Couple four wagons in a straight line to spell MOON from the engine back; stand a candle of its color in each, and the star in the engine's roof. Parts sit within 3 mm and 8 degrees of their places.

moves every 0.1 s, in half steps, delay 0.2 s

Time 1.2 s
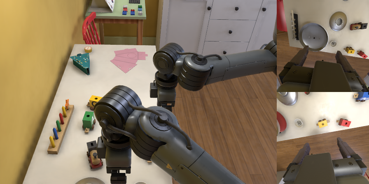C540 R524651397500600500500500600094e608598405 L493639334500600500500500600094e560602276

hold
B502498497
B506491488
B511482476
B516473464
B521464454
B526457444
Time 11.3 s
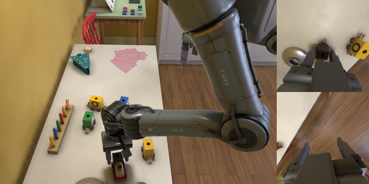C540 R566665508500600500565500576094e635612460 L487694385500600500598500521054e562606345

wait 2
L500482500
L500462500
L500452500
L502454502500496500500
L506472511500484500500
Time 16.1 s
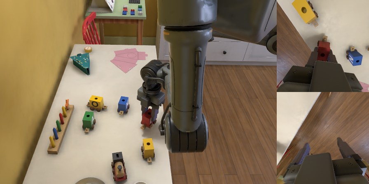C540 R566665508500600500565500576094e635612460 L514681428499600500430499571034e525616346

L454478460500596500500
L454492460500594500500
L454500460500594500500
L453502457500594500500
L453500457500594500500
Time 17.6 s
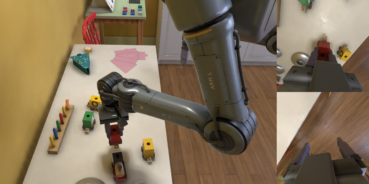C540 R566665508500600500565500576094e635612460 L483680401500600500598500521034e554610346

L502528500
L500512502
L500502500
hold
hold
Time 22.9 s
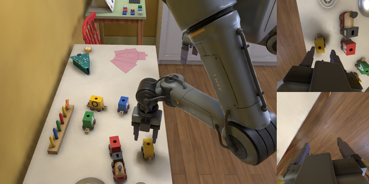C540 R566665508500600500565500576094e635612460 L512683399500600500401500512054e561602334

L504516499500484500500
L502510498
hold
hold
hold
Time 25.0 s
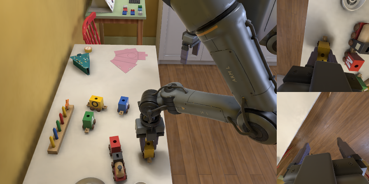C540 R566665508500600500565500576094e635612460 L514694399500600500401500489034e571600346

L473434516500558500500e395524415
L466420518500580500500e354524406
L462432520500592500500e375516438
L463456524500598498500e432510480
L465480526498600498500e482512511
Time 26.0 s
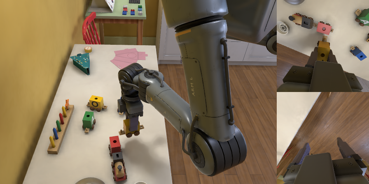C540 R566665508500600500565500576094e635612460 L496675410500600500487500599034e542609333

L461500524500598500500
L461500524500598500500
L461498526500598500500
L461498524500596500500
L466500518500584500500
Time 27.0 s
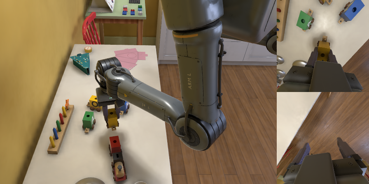C540 R566665508500600500565500576094e635612460 L480679420500600500598500521034e540616354

L500548500
L500528500
hold
L500502500
hold
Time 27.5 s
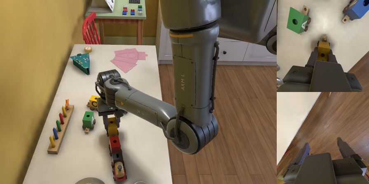C540 R566665508500600500565500576094e635612460 L480689420500600500598500520034e535616351

hold
L500500500
L500504500
L500508500502500500500
L498510500
L500512498
L500510500
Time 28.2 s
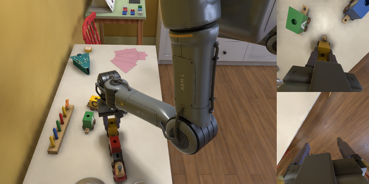C540 R566665508500600500565500576094e635612460 L480690420500600500598500521034e534616351

L500510500
L500510500
L500512500500500500520
L500508500
hold
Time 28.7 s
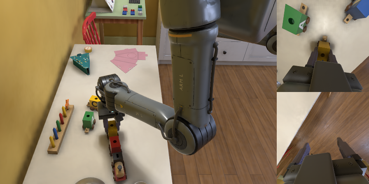C540 R566665508500600500565500576094e635612460 L480693420500600501598500521034e533616351

hold
hold
hold
hold
hold
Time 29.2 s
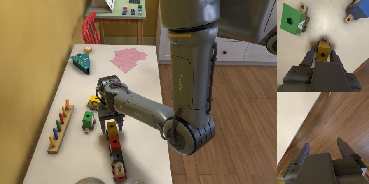C540 R566665508500600500565500576094e635612460 L480694420500600501598500521054e533616351

L500484500
L500466500
L500462500
L499468504500498500500
L490482521500486500500
L479494541500468500500
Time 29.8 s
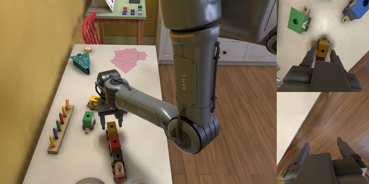C540 R566665508500600500565500576094e635612460 L479687420500600501598500521054e536616352

L463498575498444500500
L452500601498424500500
L443500616500412500500
L443500616500410500500
L452498603500422500500
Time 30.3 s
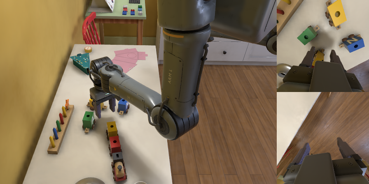C540 R566665508500600500565500576094e635612460 L469686442500600500570500571054e522619370

L461498583500436500500
L475500550500460500500
L488500524502480500500
L497500508
hold
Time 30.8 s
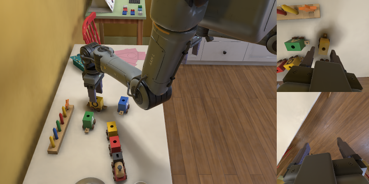C540 R566665508500600500565500576094e635612460 L460686461501600500528500596054e512616388

hold
hold
hold
L500500498
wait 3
L500508500
L500514500
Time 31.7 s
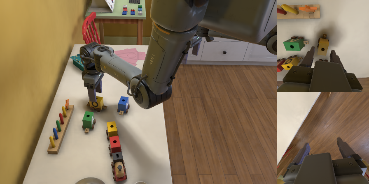C540 R566665508500600500565500576094e635612460 L460686461500600500526500596054e512616389

L500522500
L500528500
L500528500
L500524500500500502482
L500516500
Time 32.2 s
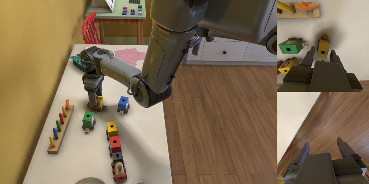C540 R566665508500600500565500576094e635612460 L460692461500600500526500596054e512616390

L500508500
hold
hold
L500500500500500500493
hold
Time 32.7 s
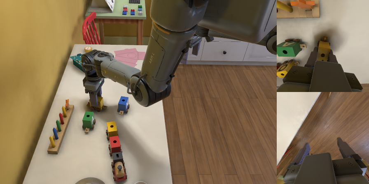C540 R566665508500600500565500576094e635612460 L460694461500600500526500596036e512616391

hold
hold
L508484489500514500494
L516466476500534500500
L530462458500556500500
L540468446500576500500
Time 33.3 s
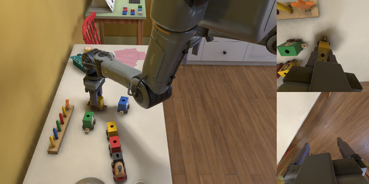C540 R566665508500600500565500576094e635612460 L461691459499600500538500592034e513617386

L546482437498588500500
L544496435498590500500
L538502444500580498500
L532506457500562498500
L521512473500540500500
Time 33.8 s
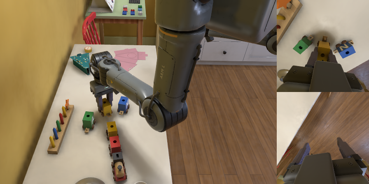C540 R566665508500600500565500576094e635612460 L473686443499600500592500539034e522619368

L510518488500520500500
L503512494
hold
hold
L500500502
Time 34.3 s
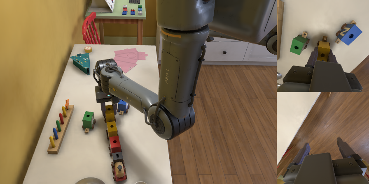C540 R566665508500600500565500576094e635612460 L476689439500600500598500520034e524619364

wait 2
L500502500
L500504500
L498506500
L498508500
L500510500
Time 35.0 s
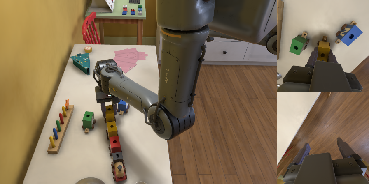C540 R566665508500600500565500576094e635612460 L476690439500600501598500521034e524619364

L500512500
L500510500
L500510500
L500512500
L500510500500500500520
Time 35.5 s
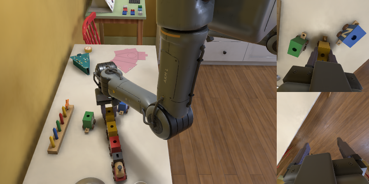C540 R566665508500600500565500576094e635612460 L476693439500600501598500521034e523619364

hold
hold
hold
hold
hold
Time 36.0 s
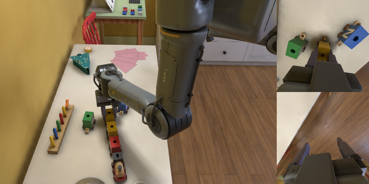C540 R566665508500600500565500576094e635612460 L476694439500600500598500521037e522619364

hold
hold
L500482500
L500464500
L500460500
L501466504500502500500
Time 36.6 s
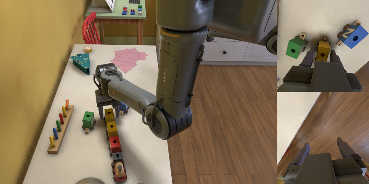C540 R566665508500600500565500576094e635612460 L476693439500600501598500521054e523619364

L509480516500510500500
L521494530500518500500
L536500551500532500500
L546500565500542500500
L547500567498542500500
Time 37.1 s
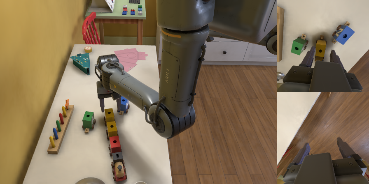C540 R566665508500600500565500576094e635612460 L479686444500600501599500510054e523619367

L543500558498536500500
L528500539500524500500
L515500521500512500500
hold
hold
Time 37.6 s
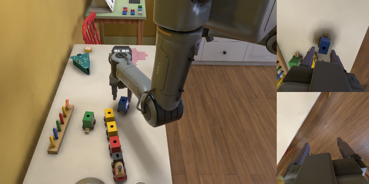C540 R566665508500600500565500576094e635612460 L489686458500600500598500480054e518619374

hold
L500506500
L500514500
L500522500
L500528500
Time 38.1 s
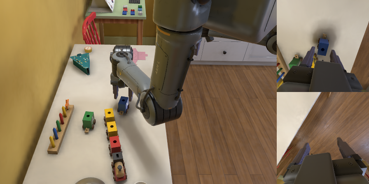C540 R566665508500600500565500576094e635612460 L490687459500600500598500478054e518619375

L500528498
L500524500502502500482
L498516500
L498508500500500500500
L500504500
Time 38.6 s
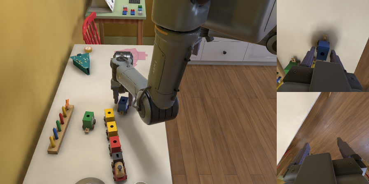C540 R566665508500600500565500576094e635612460 L490694459500600500597500478054e515619375

hold
hold
L500500500500500500493
hold
hold
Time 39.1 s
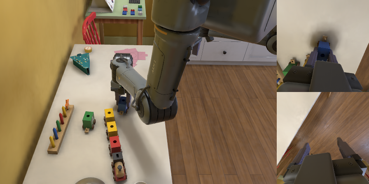C540 R566665508500600500565500576094e635612460 L489695459500600500597500478036e515619375

hold
L500480500500500500494
L498458500500498500500
L480434501500486500500
L456422498500470500500
L433434499500454500500
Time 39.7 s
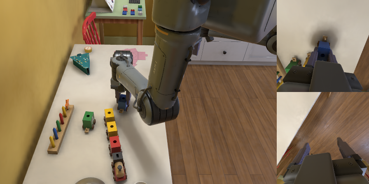C540 R566665508500600500565500576094e635612460 L489688458500600500598500480034e518619375

L423460499498448500500
L439494500498460500500
L466524498500476500500
L486550498
L496562499
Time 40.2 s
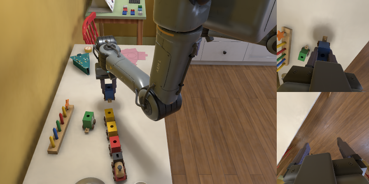C540 R566665508500600500565500576094e635612460 L473678458500600500598500517034e517618380

L498548500
L500526500500498500500
L502510500
hold
L500500500
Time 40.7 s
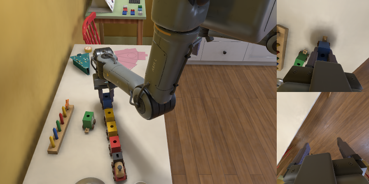C540 R566665508500600500565500576094e635612460 L471689458500600500598500521034e514618380

hold
L500502500
L500504500
L500508500
L500510500
L500510500
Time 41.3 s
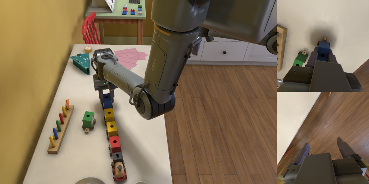C540 R566665508500600500565500576094e635612460 L472690458500600500598500520034e514618380

L500510500
L500510500
L500510502
L500510500500500500520
L500508500
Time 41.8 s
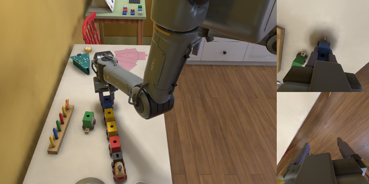C540 R566665508500600500565500576094e635612460 L472693458500600500598500520034e513618381

hold
hold
hold
hold
hold
